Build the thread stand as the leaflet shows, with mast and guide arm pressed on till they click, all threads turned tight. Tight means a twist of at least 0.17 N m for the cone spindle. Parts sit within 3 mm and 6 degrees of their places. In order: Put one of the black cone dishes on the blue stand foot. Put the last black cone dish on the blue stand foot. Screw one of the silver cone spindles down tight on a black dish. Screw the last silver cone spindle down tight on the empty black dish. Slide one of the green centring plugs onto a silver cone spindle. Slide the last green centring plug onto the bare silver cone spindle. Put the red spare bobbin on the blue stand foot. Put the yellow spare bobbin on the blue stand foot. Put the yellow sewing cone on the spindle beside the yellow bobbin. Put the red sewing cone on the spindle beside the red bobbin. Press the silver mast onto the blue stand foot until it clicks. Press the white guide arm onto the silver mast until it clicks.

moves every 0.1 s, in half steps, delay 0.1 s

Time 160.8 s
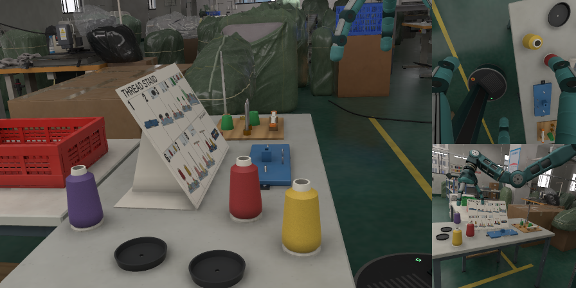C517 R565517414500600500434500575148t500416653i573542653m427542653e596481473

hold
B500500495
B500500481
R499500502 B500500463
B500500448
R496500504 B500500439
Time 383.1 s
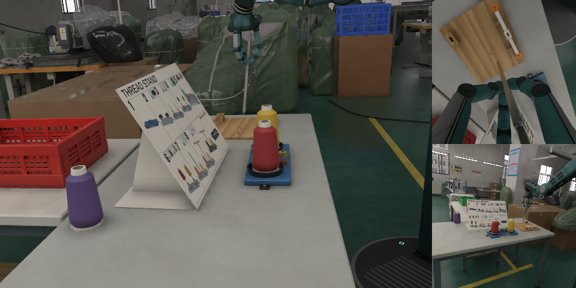C517 R520539590505600498537496407002t500493649i512507653m493504650e589490562

R462490401t503522484i453474439m539488465
R467492399499500497500t503522484i453474439m539488465
R477492397t503522485i453474439m539489466
R484492396t503522485i453474439m539489466
R493494396498498499500t503522485i453474438m539489466
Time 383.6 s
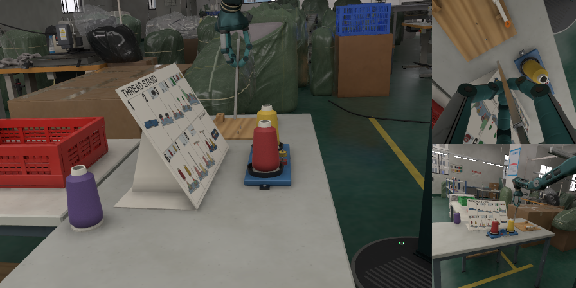C517 R512537563508600497537495407002t500493649i512507653m493504650e580481549

R503496394499498497500t503522485i453474438m539489466
R514498395499500497500t503522485i453474438m539489466
R524502398t503521485i453474438m539489466
R535508401498500499500t503521485i453474437m539489466
R545512409497500496500t503521485i453474437m539489466
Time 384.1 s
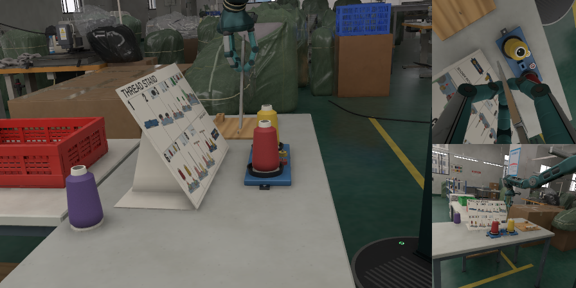C517 R515537534509600497538494408002t500493649i512507653m493504650e580479534

R552520418t503521485i453474437m539489466
R548526435t503521486i453474438m539489467
R534532459t503521486i453474438m539489467
R518526482t503521486i453474438m539489467
R507514495t503521485i453474437m539489466
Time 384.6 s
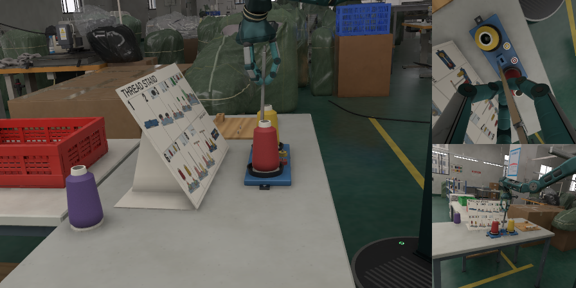C517 R526544516510599496537493408002t500493649i511507653m493504650e589487525

Rt503521485i453474437m539489466
Rt503521486i453474438m539489467
Rt503521486i453474437m539489467
R500498500500498500500t503521486i453474437m539489467
R499498497499494497500t503521486i453474437m539489467
R499498497500490496500t503521486i453474437m539489467
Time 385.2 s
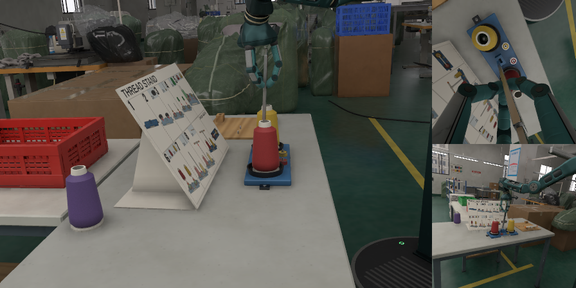C517 R527545516510599496538492408002t500493649i511507652m493504650e589488524

R497496496501490494500t503521486i453474437m539489467
R497496496500492496500t503521486i453474437m539489467
R499498497t503521486i453474437m539489467
Rt503521486i453474437m539489467
Rt503521486i453474437m539489467
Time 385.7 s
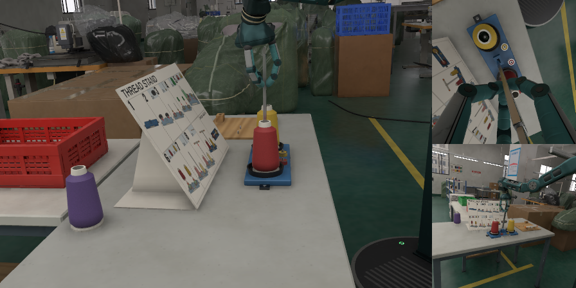C517 R526544515515599497544491411002t500493649i511507652m493504650e588486524

Rt503521486i453474437m539489467
R500502500t503521486i453474437m539489467
R500508500499500497500t503521486i453474437m539489467
R502512501t503521486i453474437m539489467
R500512500t503521486i453474437m539489467
R500514500t503521486i453474437m539489467
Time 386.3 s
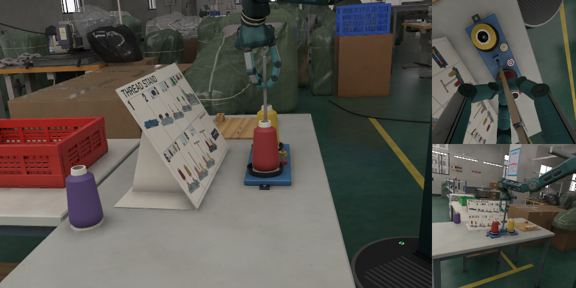C517 R526546515516599496544490411002t500493649i511507652m493504650e587485524

R502518501t503521486i453474437m539489467
R503526499t503521486i453474438m539489467
R503534499t503521486i453474438m539489467
R503540499t500529475i455474451m538478457
hold
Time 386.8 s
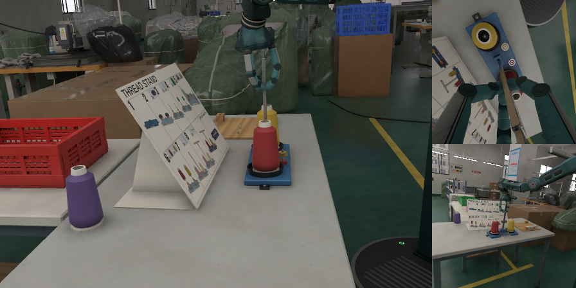C517 R526547515514599496544490411002t500494649i512507651m493504649e586484524

Ri455474452m537479460
hold
hold
R507520499
R507506499
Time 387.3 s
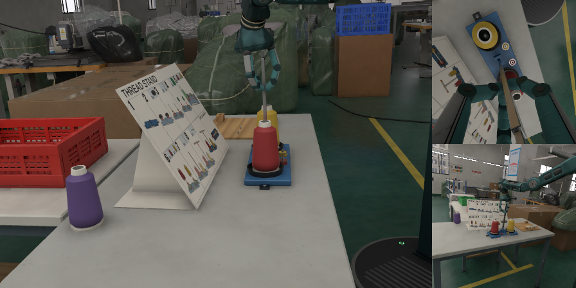C517 R526547515515599496544490411001t500494647i512507652m494503648e586483524

R503490499
R502480501
R502480501t500528477i454474450
hold
R503496499
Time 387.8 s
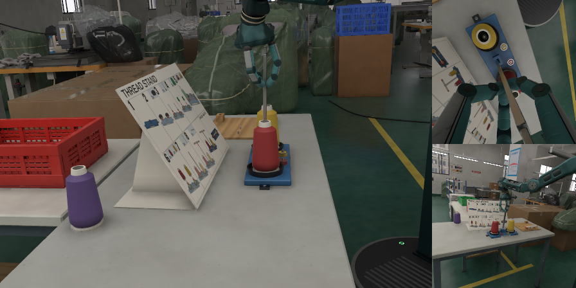C517 R526544515516599496544490411001t500494648i512507652m494503648e587486524

hold
hold
hold
R499500502498498499500
R499502502499498497500
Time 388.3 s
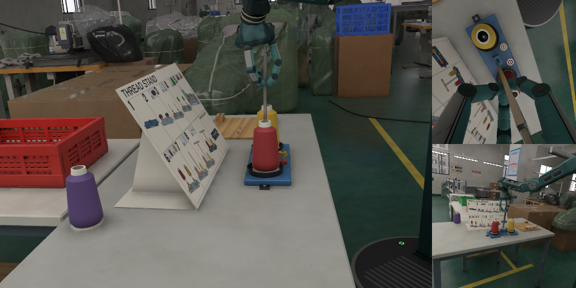C517 R526544515516599496544490411001t500494648i512507652m494503648e588485524

R497506501499498497500
R496508500499498497500
R497512501
R500514500498500499500
R502518501
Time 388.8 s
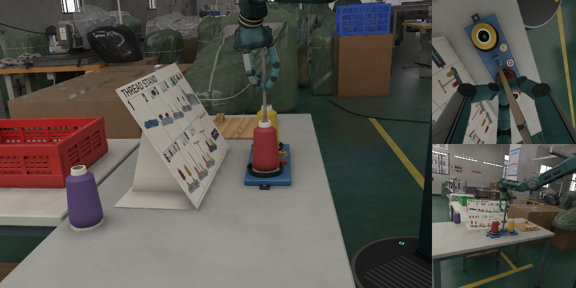C517 R526546515518598496545488412001t500494648i512507652m494503648e586483524

R502520501
R500520500
R498518499
hold
R500502500
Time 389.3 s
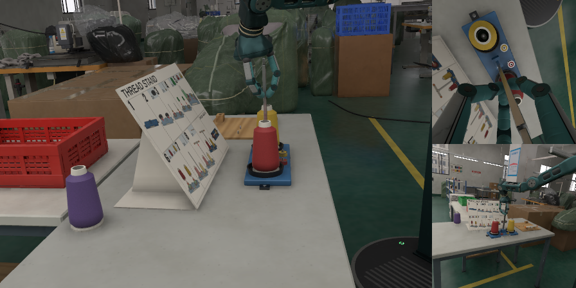C517 R526552515518598495545487412001t500494648i512507652m494503648e585482524

hold
hold
R500506500
R500512500
R500514500
R500514500m536479461
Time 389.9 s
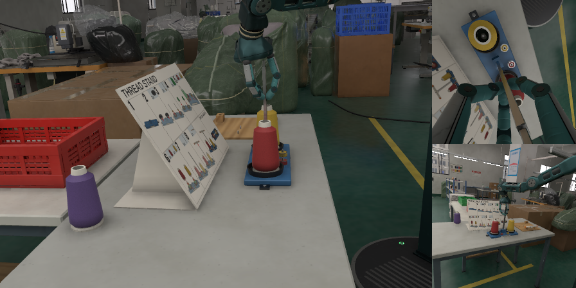C517 R526553515518598495545487412001t500494648i512507652m494503648e585482524

R502520501
R503524499
R503526499
Rm536479460
hold
